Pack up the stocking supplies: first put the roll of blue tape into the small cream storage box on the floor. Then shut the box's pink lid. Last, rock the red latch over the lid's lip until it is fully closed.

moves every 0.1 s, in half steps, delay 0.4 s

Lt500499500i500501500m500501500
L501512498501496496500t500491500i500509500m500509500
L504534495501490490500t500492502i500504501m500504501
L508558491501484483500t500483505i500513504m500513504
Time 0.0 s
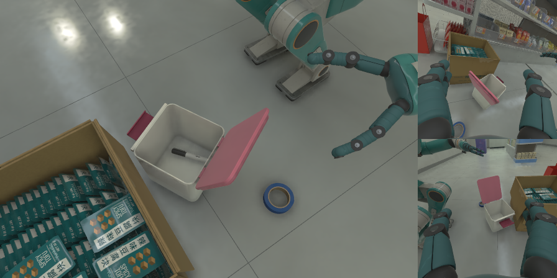C562 R444600417560530426422501437126t500425646i512574647m488574647e460609507 L545593316404526488480471594126t500575645i512426647m488426647e652584377

L512580489504478477500t500498499i500504499m500504499
L513590490503476474500t500501498i500502499m500502499
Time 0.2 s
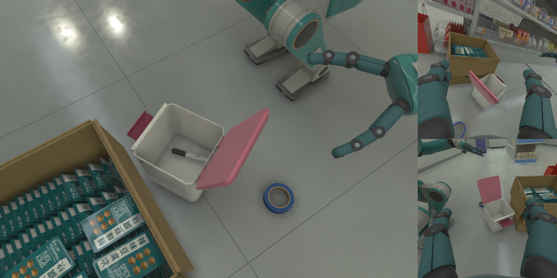C562 R444600417560530426422501437126t500425646i512574647m488574647e460609507 L545594316405527487479470593126t500573646i512428647m488428647e652583377

L514590493502476476500t500505497i500498498m500498498e503492497
L515590494502476476500t500500499e481548529
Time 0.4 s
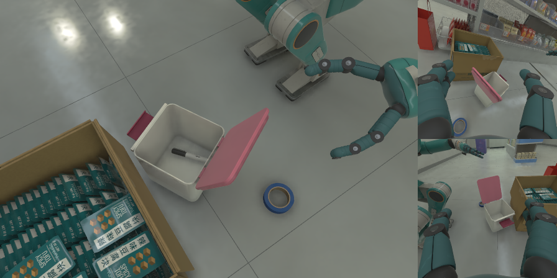C562 R444600417560530426422501437126t500425646i512574647m488574647e460609507 L546598315406531483474471592119t500568647i512432647m488432647e652583378

L517596496503474474500t500486503i500511502m500511502
L520604498503474471500t500498500i500501500m500501500
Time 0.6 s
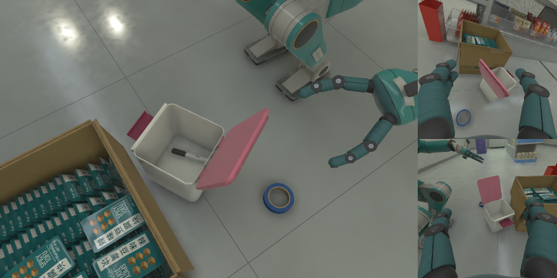C562 R444600417560530426422501437126t500425646i512574647m488574647e460609507 L547608313411539476464473589108t500562648i512438648m488438648e654579377

L521606502502474473500t500492501i500505501m500505501
L522604508502476476500t500506498i500496499m500496499
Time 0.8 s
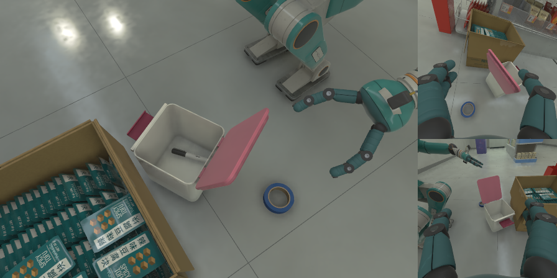C562 R444600417560530426422501437126t500425646i512574647m488574647e460610507 L549618313418547469454476585114t500566646i512435647m488435647e655577376

L521604512504478477500t500497500i500503500m500503500
L520604514502482479500t500506499i500497499m500497499
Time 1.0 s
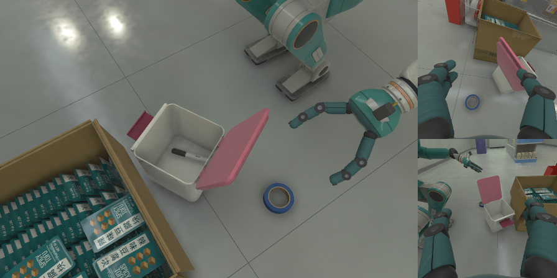C562 R444600417560530426422501437126t500425646i512574647m488574647e460610507 L551632312428557460441481578100t500558648i512441648m488441648e648591385

L517606517503484481500t500504499
L511608517501486483500i500497499m500497499
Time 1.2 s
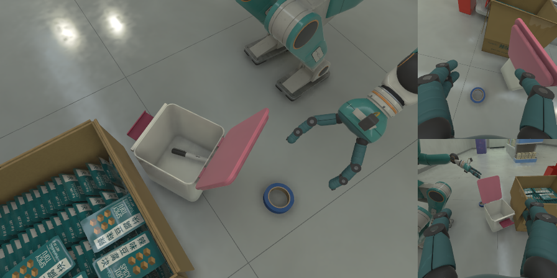C562 R444600417560530426422501437126t500425646i512574647m488574647e460610507 L553641312435562455434485574102t500559647i512440648m488440648e645595390

L506608518500488487500t500502499
L501608517501490490500
